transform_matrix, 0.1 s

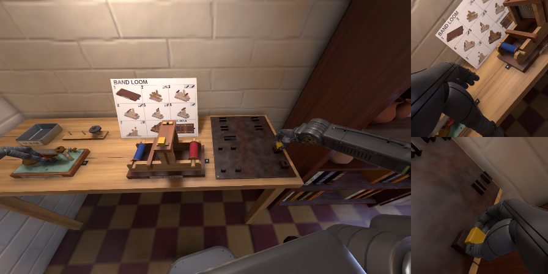R 455 -466 50, -1 -1 -100, 98 -22 -1, 24, tips 12 22 106, 19 59 104, 4 58 103, -8 34 55, -18 33 50. L 402 379 237, 0 0 -100, -91 42 0, 81, tips 13 10 103, 18 -89 104, 3 -90 105, -11 -90 102, -24 -88 86. Base. Head -14 46. Camera 130 -20 541, 67 -17 -72, -25 -97 0
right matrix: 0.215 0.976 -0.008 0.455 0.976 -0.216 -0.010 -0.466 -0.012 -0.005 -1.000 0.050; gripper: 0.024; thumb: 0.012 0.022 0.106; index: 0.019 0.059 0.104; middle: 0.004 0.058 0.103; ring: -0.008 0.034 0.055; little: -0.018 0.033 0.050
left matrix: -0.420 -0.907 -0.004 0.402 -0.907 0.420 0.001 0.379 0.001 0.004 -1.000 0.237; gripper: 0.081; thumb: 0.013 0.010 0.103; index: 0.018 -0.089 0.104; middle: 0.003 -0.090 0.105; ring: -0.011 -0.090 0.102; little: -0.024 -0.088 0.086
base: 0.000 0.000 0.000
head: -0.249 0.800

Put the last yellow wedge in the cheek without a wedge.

right matrix: 0.215 0.977 -0.005 0.458 0.977 -0.215 -0.011 -0.453 -0.012 -0.003 -1.000 0.079; gripper: 0.009; thumb: 0.012 0.032 0.104; index: 0.019 0.054 0.103; middle: 0.003 0.054 0.101
left matrix: -0.420 -0.908 -0.003 0.401 -0.908 0.420 0.000 0.379 0.002 0.003 -1.000 0.237
